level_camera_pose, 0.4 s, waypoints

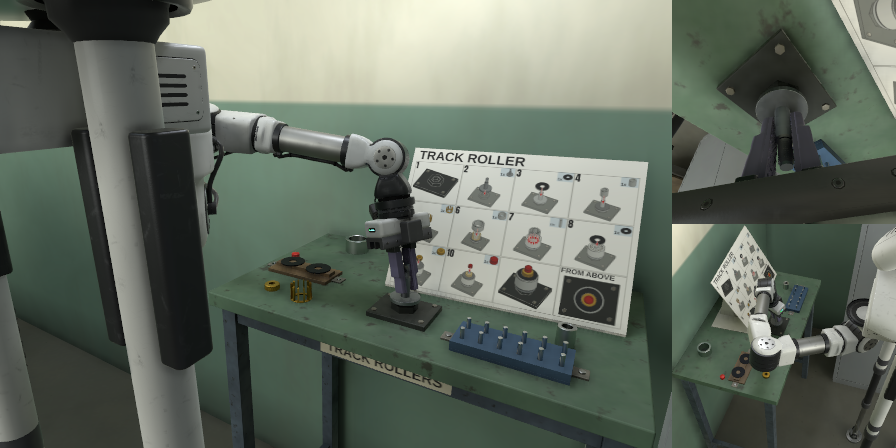R 124 329 731, 15 96 -22, 84 -1 55, 15. Base. Camera 387, 0 29 96, 100 0 0
R531582433515596478584499555015 B500500500

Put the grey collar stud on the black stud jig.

R531583433507597475596499526006
